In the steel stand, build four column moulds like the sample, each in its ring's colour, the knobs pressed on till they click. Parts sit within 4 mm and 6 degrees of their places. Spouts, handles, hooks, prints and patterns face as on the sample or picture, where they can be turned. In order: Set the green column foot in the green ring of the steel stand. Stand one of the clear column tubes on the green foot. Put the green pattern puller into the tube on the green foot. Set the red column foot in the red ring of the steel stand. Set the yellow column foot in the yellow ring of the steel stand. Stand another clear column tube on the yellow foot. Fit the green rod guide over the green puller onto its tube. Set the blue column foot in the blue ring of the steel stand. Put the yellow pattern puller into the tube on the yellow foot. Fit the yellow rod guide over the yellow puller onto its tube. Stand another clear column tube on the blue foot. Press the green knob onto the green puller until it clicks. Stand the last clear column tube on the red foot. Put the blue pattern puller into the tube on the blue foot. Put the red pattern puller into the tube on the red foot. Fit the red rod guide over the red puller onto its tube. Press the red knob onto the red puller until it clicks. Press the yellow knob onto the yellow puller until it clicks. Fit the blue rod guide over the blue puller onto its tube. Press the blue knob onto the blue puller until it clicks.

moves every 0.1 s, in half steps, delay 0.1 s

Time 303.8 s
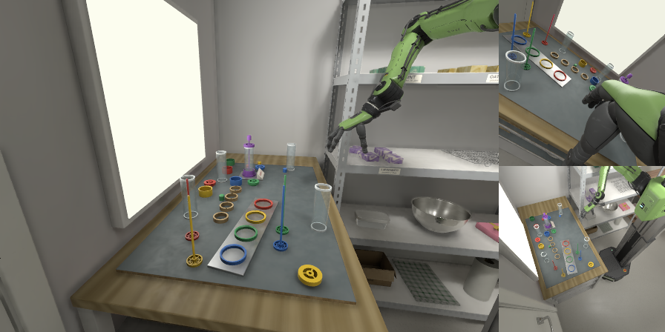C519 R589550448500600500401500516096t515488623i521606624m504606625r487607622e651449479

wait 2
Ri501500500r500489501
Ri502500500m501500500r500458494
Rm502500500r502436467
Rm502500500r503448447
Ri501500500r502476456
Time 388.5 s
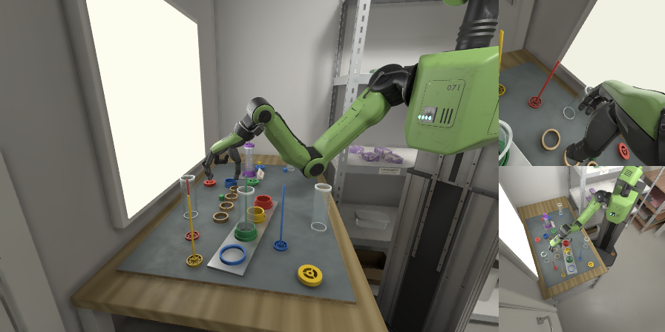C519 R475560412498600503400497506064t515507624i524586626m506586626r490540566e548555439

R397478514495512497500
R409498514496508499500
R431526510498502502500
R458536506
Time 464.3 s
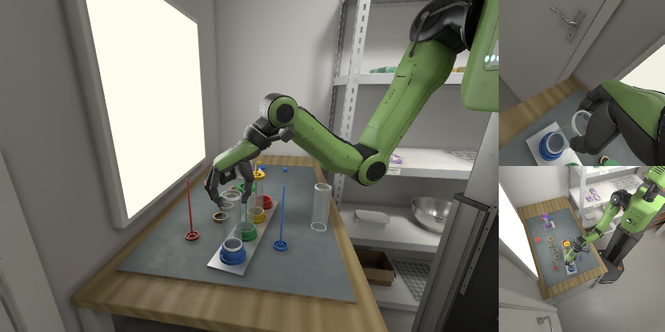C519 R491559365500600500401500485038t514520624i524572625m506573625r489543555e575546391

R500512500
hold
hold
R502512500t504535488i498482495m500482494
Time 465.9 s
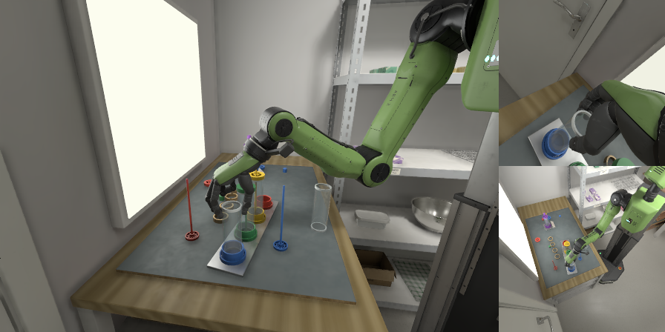C519 R491565365500600500401500484040t515518624i524573625m507574625r489543555e578547391

Rt500498500i500503500m500503500
R502496500t500497500i500504500m500504500
R500482500t500493500i500508500m500508500r500498504
R498468500t500495500r501497506
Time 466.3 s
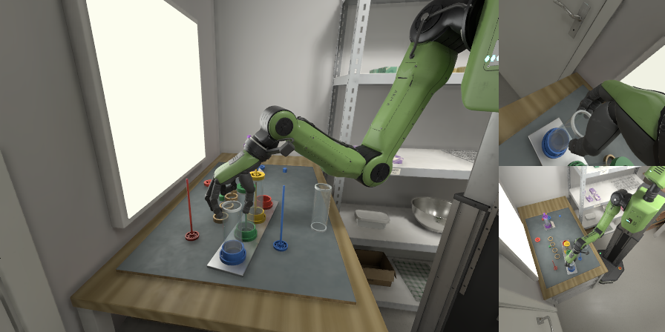C519 R491564365500600501401500484049t515514624i524578625m507579625r489543556e577547391

R498462500500502500500i500504500m500503500r501497507
R500464500r500499506
R500478500r500500505
R500492498
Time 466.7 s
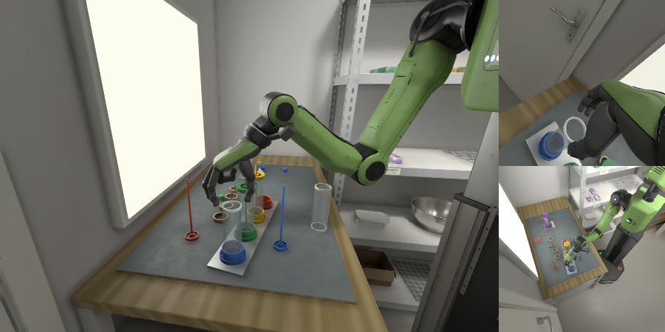C519 R491557365500600500401500485056t515511624i524582625m507582625r490540564e574545390

hold
Rt500501500
R500494502500502502500t500505500i499496500m500496500
R491462516494512507500t500512500i499488500m500488500
R479434532489524512500t500512500m500488500
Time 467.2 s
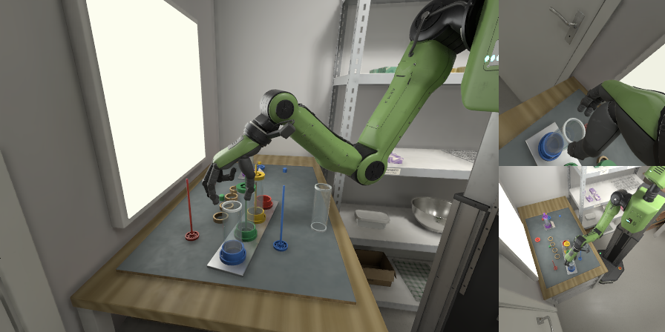C519 R490555366499600500401499487052t515513624i524580625m507580625r490540566e573545392

R464450554491532513500t501509499i500496499m500496499r500500499
R450486573494536509500t501500500i500498500m500498500r500500501
R444516582493538505500t500503499i500497499m500497499r500499500
R444532582493538503500t501516496i499490498m499490497r500500498
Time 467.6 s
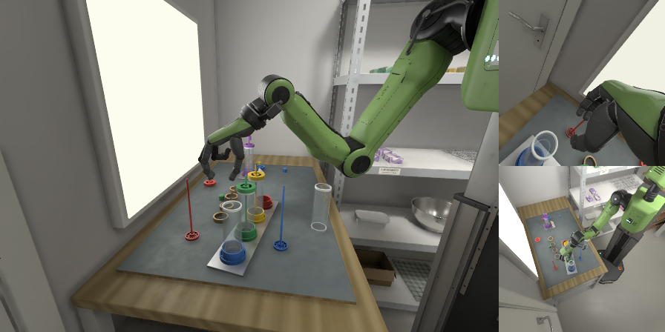C519 R481547378490599495401491512034t515523624i523572625m507572625r490540566e567541403

R452540584494536501500t500502500i500499500m500499500r500500499
R460542586491536502500t501511497i500495499m500495499r500501498
R469544590491538502500t499492502i501504501m500504502r500500502
R479546594493536503500
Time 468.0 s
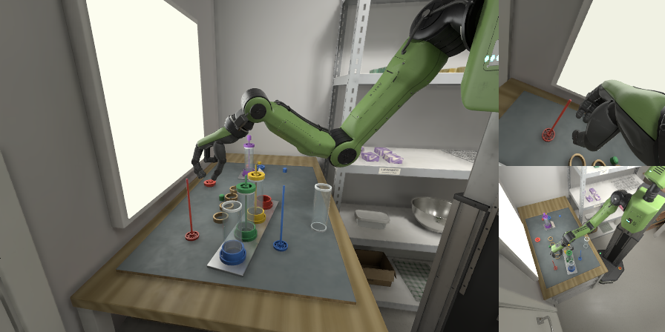C519 R471556396487599491409492540019t516532622i523566624m506566624r490540564e566538413

R489544596493536503500
R497544595493538503500t500496501i500502501
R507542593493538503500
R514540591493536503500
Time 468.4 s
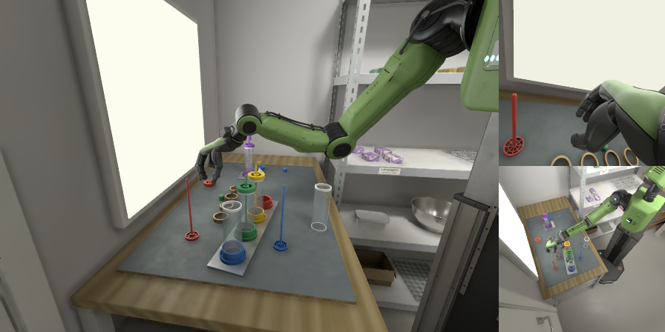C519 R469567417483598490424494564030t515524624i524570625m506569625r490540566e568536424

R516538583493536503500
R515538577491536502500
R516542571491536504500
R515548564491534504500
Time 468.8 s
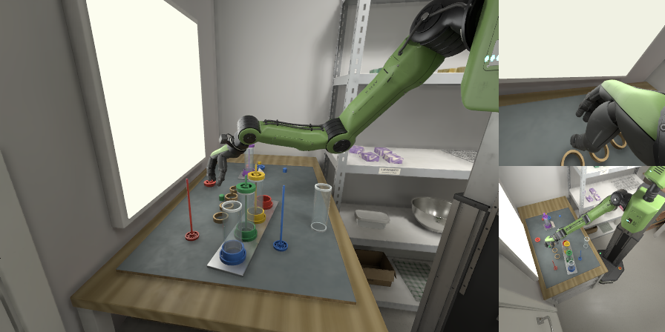C519 R472576434478597489444497583031t515524624i524570626m506569625r490540566e571534430

R514562552491522504500
R511566537495508503500
R506542520498502502500
R501512506
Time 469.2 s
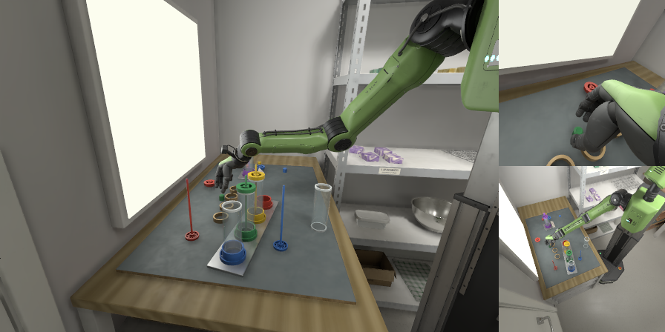C519 R474589444474596487456501590031t515524624i524570626m506569625r490540566e572534431

hold
hold
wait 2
R500500502
hold
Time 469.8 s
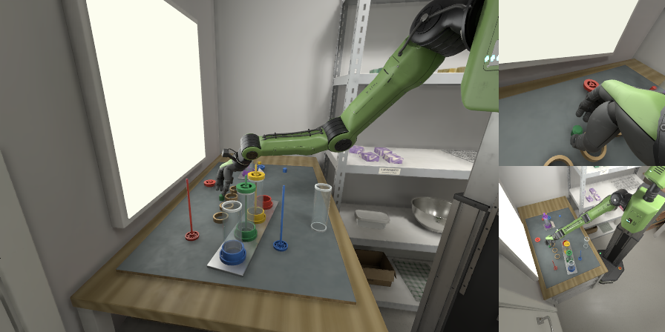C519 R474589444474596487456501590031t515524624i524570626m506569625r490540566e572534431

R500498502
R500498500
hold
R500502500t500505500i500495500m500496500
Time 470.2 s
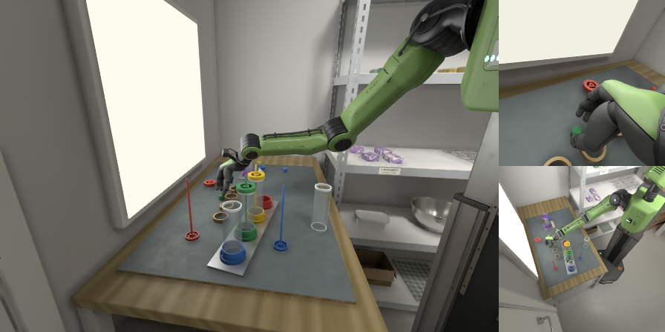C519 R474589445474596487456500590031t515524624i524570626m506569625r490540566e572534431

R500512500500496500500t500506500i500494500
R498522500500492502500i500494500m500496500
R500528500500492500500t500505500i500494500m500496500
R500526500500494500500t500504500i500494500m500496500
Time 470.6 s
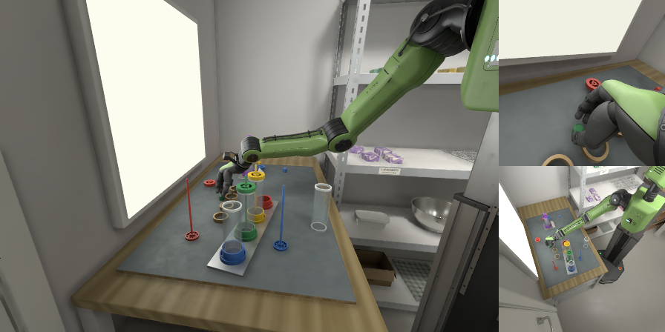C519 R474593445474596486452500588019t515530624i524563626m506565625r490540566e572534430

R500514500t500504500i500494500m500496500
R500506500500498500500t500499500i500494500m500498500
R502502500t500504499i500498499r500500499
Rt501511497i499496498m500497499r500500497
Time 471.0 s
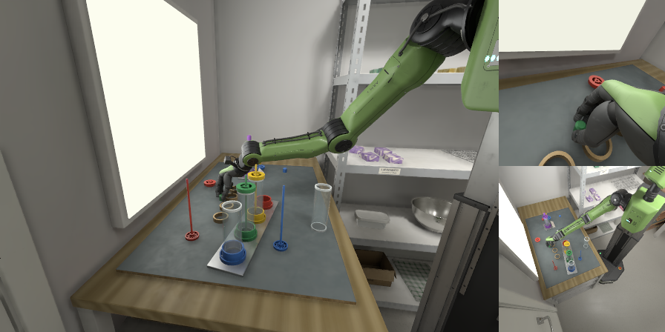C519 R474595445474596486451500587015t515530625i524558626m506562625r490540566e572535430

Rt502517494i498495497m500494497
Rt501514496m500495498r500500497
Rt501513496i499493498m500493497r500500497
Rr500500497
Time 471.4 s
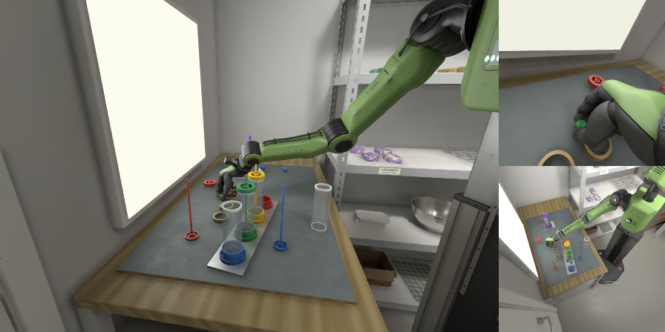C519 R474595445474596486451500587012t516533624i524559625m506562625r490540562e572535430

Rt501513496r500500497
Rt501514496r500500497
R500494498
R502466492500506500500i498493497r500501497
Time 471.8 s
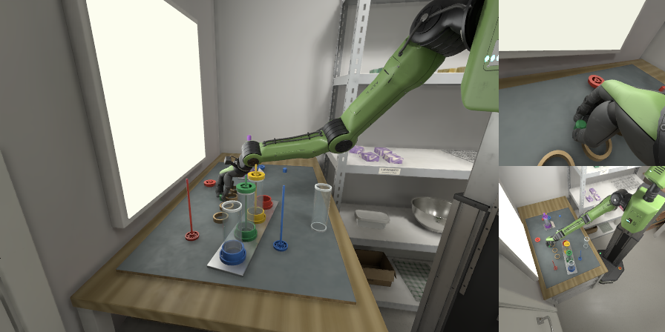C519 R474595445474596486451500587012t516533624i524558626m506562625r490540559e572535430

R506434483500510500500t501515495m499492497
R514418462502504500500
R524416442504496499500r500501499
R529418430504490499500
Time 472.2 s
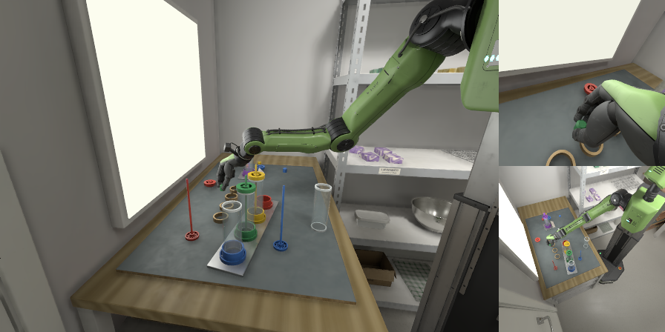C519 R477578437474596488453499588012t515533624i524559625m506562625r490541557e575535433

R532424423502486498500
R531430419502482498500r500501499
R531432417500482498500
R533432417498482498500
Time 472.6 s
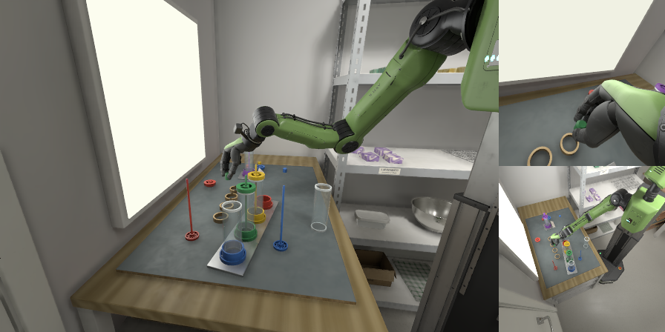C519 R484562421476596486443497582012t515533624i524559625m505562625r490543556e578536432

R533432417498480500500
R531434417498478500500
R532434415496476499500
R534438413496474499500
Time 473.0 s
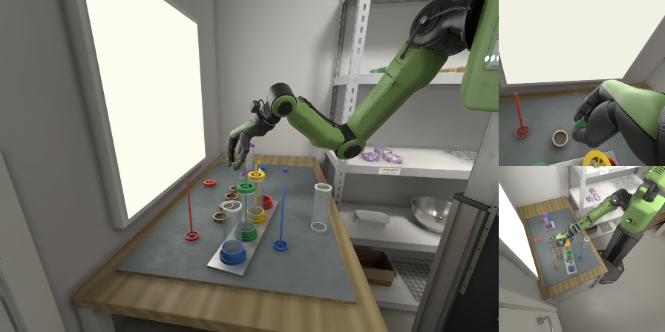C519 R492547403479596481431499572012t515533624i524559625m505562625r490543555e576539424

R534452415496472499500
R527488430498472498500
R520522451498476498500
R512524474
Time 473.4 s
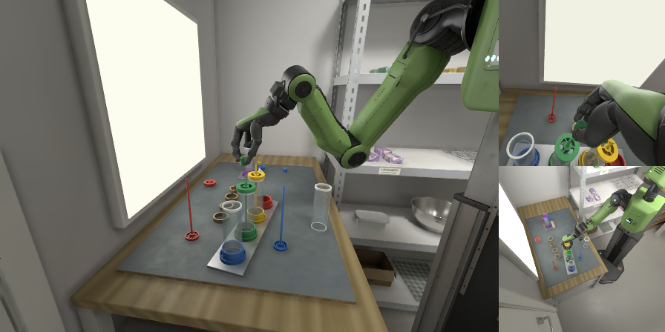C519 R498543388484596476418500557012t515533624i524559625m505562625r490543555e577543414

R504510491498496500500
R498502498
Rt500514496i499493498
hold
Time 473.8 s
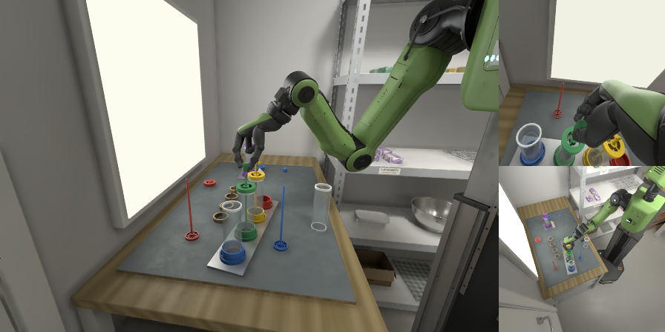C519 R498545387484596475417501556012t515533624i524559625m506562625r490543555e578544413

hold
R500506500506490501500
R500512498512480500500
R500518498510484500500
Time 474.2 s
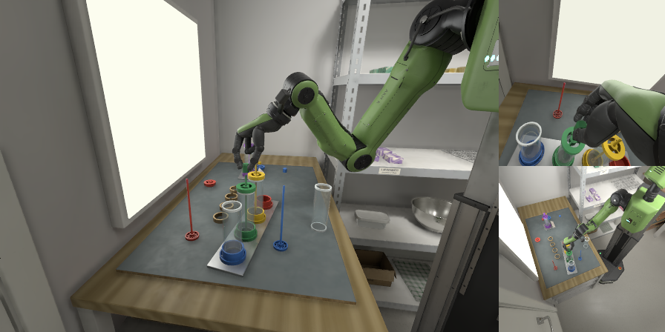C519 R498546387486597479413498549012t515533624i524558625m506562625r490543555e579544414

R500518498
R500512500
hold
hold
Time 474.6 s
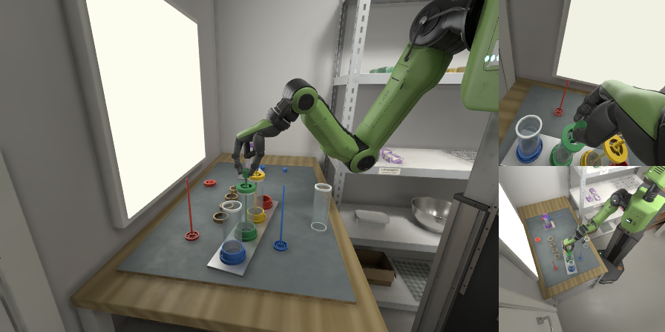C519 R498549387486597480412497547012t515533624i524558625m506562625r490543555e581545414

hold
R500510498500498500500t502524491i498489496m500488495r500500501
R500520498t503533484i497484493m500483491
R500524500500498500500t504534484i497483493m500482491
R502526502m499481491
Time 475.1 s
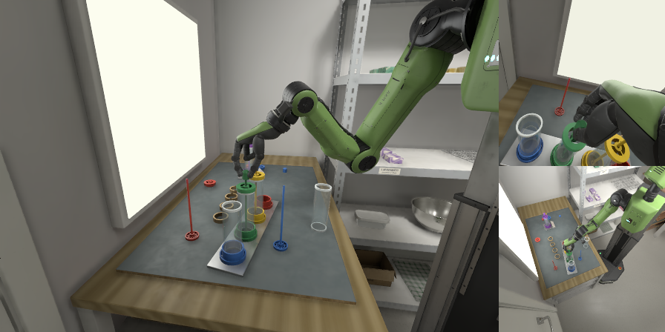C519 R498550387486597479411497546009t515535624i525557625m507562625r490543556e583545414

R500526502
hold
R497518504500500498500
Ri497493497r500500499
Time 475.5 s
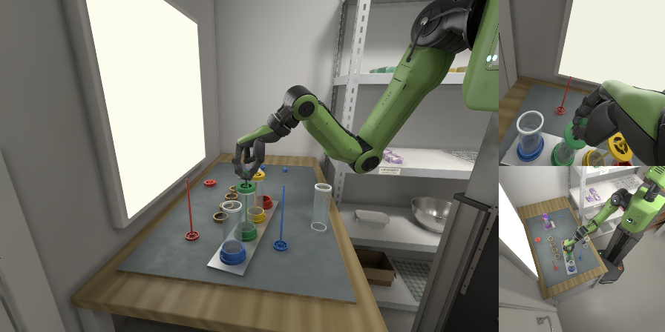C519 R498552387486597479411496545003t517538623i524550623m505563625r490543556e584546414

R502514502
hold
R500512502t501523490i498494498m500484494
R500504502t500508497i499498499m500494498
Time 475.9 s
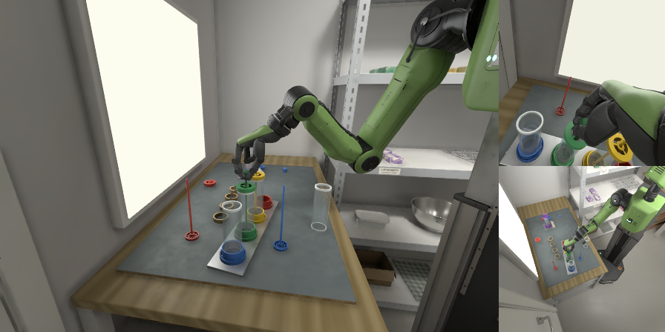C519 R499552387485597479411496545003t517538623i524551623m505563625r490543555e584546415

R500498502t500499500i500501500m500501500
R500498500498502498500t500498500i500502500m501502500
Rt500497500i501503500m501503500
Rt500496500i501504500m500503500
